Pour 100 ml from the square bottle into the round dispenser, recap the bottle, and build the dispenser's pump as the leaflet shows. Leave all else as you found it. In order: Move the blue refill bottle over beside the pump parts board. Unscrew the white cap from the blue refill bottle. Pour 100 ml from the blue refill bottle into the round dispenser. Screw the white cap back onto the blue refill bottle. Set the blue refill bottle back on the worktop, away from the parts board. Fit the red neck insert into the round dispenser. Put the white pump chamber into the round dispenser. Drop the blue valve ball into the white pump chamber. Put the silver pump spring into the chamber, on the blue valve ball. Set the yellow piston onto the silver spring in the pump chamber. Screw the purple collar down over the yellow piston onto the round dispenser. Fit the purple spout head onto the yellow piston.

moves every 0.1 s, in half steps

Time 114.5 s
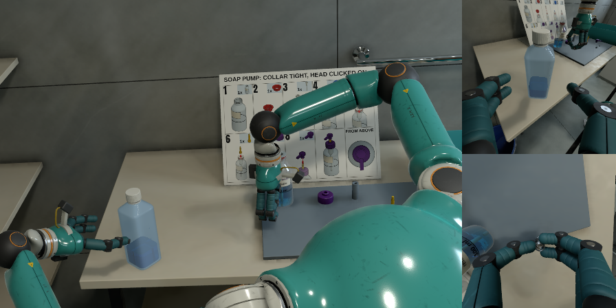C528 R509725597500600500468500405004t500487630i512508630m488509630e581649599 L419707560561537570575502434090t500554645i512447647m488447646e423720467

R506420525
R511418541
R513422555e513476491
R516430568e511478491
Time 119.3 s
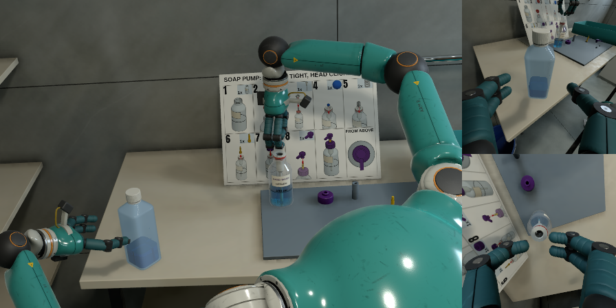C528 R517694627501600500468500405033t500475633i512524634m488525634e585643597 L419707560561537570575502434090t500554645i512447647m488447646e423720467

Rt500457514i500541514m500540514
Rt500461505i500535506m500535506
Rt500475499i500520500
Ri500513498m500513498
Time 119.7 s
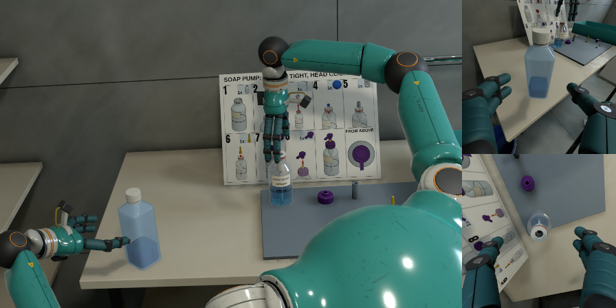C528 R517694627501600500468500405121t500429647i512567648m488567648e585643597 L419707560561537570575502434090t500554645i512447647m488447646e423720467

hold
hold
R519506494502500500500t500508500i500491500m500491500 L507482509t500496500i500502500m500502500
R539510485504500500500t500512500i500488500m500488500 L517460517t500488500i500508500m500508500
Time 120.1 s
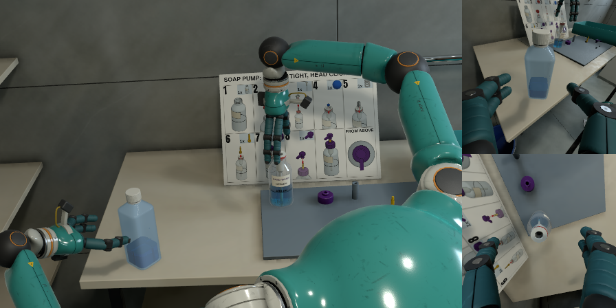C528 R518695627501600500468500405126t500426646i512574647m488573647e587643597 L419707561561537570575502434090t500554645i512447647m488447646e423720467

R562514479506500502500t500511500i500489500m500489500e575494494 L530440531502500498500t500495500i500503500m500503500
R574520474510500503500t500509499i500490499m500490499 L541428540502498498500t500489500i500509500m500509500
R585524471514500501500t500507500i500490500m500489500 L550422546502496498500t500505500i500498500m500499500
R589524469516500501500t500506500i500489500m500489500 L556424549504496496500t500505500m500498500
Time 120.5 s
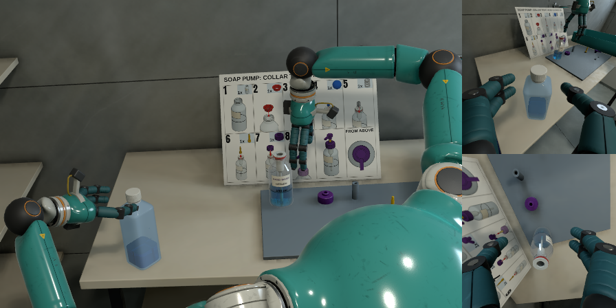C528 R534699621500600508468508406098t500441646i512556647m488556647e606643595 L428691569560536571576502435073t500544646i512454647m488454646e422714475

R589524467516500501500t500506500i500489500m500488500 L566432554506494495500
R589524467518500502500t500507500i500489500m500488500 L574444556506494495500e516494550
R589524467518500502500t500507500i500489500m500488500 L581460557508492495500e524506548
R589524467518500502500t500508500i500489500m500488500 L587478558509492493500e529518541
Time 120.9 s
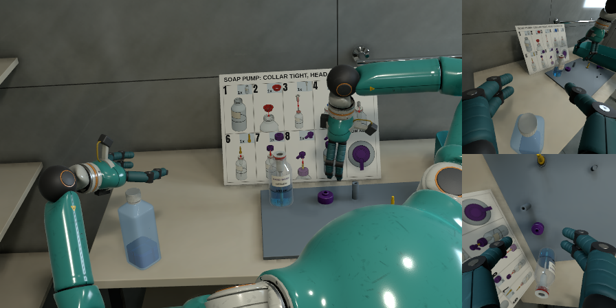C528 R554705614498597522467520408077t500449646i512543647m488542647e628648587 L444678582558530576579502439083t500551645i512450647m488451646e425712485

R589524469518500502500t500508500i500488500m500488500 L592498554511490493500e533530533
R587524469516500501500t500509500i500488500m500488500 L594516550511490493500e540542527
R581524471512500501500t500509500i500488500m500488500 L595530544511490493500e544550522
R574522474510500501500t500510500i500487500m500488500 L595540540509492493500e549554516
